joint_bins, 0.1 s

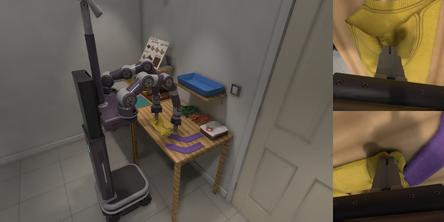R joints -2 55 34 71 2 22 -169, 467 -174 25, -4 2 -100, -19 -98 -1, 3. L joints -25 70 -11 112 -1 9 -87, 401 29 52, -1 0 -100, 92 -39 -1, 2. Torso joints 771. Base. Camera -306 -1193 951, 48 72 -50, 84 -54 2

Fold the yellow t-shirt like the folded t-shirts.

128 128 128 128 128 128 128 1 128 130 127 123 128 132 121 13 128 128 128 128
